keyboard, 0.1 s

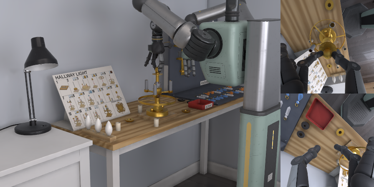R 277 416 2321, 0 100 0, 2 0 -100, 37, tips 0 -28 145, 23 103 129, 0 27 146, -23 102 129. L 92 356 2148, 1 100 2, 44 1 -90, 21, tips 0 21 145, 23 -102 129, 0 -18 147, -23 -98 134. Base. Camera 630, 0 23 97, 100 0 0

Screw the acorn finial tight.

R> x1 L> e11 x17 thumb 0 -4 -1 index 0 1 1 middle 0 5 -2 ring 0 4 3
